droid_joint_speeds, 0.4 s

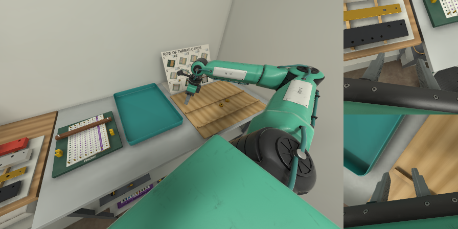R joints 109 87 -111 113 -84 78 -8, 476 -470 897, 11 16 -98, 56 -83 -8, 40. L joints 64 101 -70 126 -81 45 -13, 467 433 933, 50 -35 -79, -57 -82 0, 60. Torso joints 553. Base. Head -39 46. Camera 115 -51 1344, 53 -44 -72, -63 -77 0

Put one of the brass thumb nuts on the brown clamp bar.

[0.19, 0.41, -0.05, -0.27, -0.16, 0.36, -0.26, 0.63, 0.00, 0.00, -0.01, 0.00, -0.01, -0.01, 0.00, 0.45, 0.003, 0.000, 0.000, 0.000, 0.00, 0.00]
